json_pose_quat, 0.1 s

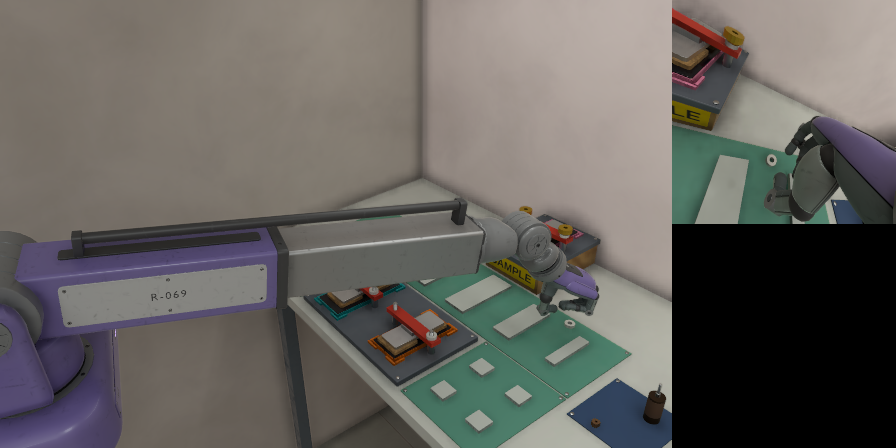R 924 -14 40, 0 5 -100, 98 -18 -1, 12, tips 18 26 104, 18 70 105, 7 36 87, -8 32 78, -18 32 70. Base. Camera 274 -715 766, 26 83 -50, 94 -34 -7
{"arm": {"position": [0.924, -0.014, 0.040], "rotation": [0.020, -0.768, -0.640, -0.015], "gripper": 0.012, "thumb": [0.018, 0.026, 0.104], "index": [0.018, 0.070, 0.105], "middle": [0.007, 0.036, 0.087], "ring": [-0.008, 0.032, 0.078], "little": [-0.018, 0.032, 0.070]}, "base": [0.000, 0.000, 0.000]}

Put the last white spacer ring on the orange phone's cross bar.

{"arm": {"position": [0.940, -0.011, 0.032], "rotation": [0.008, -0.768, -0.640, -0.009], "index": [0.018, 0.069, 0.106], "middle": [0.006, 0.036, 0.086], "ring": [-0.008, 0.031, 0.077]}}
